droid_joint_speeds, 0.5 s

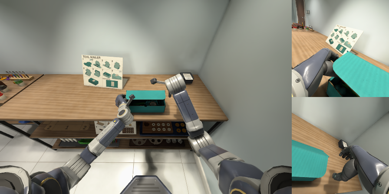R joints 9 46 -32 98 -10 -98 36, 591 -163 226, 23 -11 -97, 92 -31 26, 66, tips 15 6 124, 21 87 125, 4 87 125, -13 87 122, -27 89 109. L joints 33 29 -70 92 -36 -64 124, 627 141 126, 78 -27 -57, -47 -85 -24, 1, tips 17 -40 124, 21 -58 126, 4 -53 123, -12 -54 121, -28 -52 109. Torso joints 576. Base. Head 0 45. Camera 115 0 640, 71 0 -70, 0 -100 0

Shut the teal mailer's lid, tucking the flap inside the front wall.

[-0.23, 0.47, 0.23, -0.64, 0.59, -0.14, -0.32, 0.32, 0.000, 0.000, 0.000, 0.000, 0.000, 0.000, 0.000, 0.000, 0.000, 0.000, 0.000, 0.000, 0.000, 0.000, 0.000, 0.00, 0.00, 0.00, 0.00, 0.00, 0.00, 0.00, 1.00, 0.000, 0.000, 0.000, 0.000, 0.000, 0.000, 0.000, 0.000, 0.000, 0.000, 0.000, 0.000, 0.000, 0.000, 0.000, 0.000, 0.000, 0.000, 0.000, 0.00, 0.00]
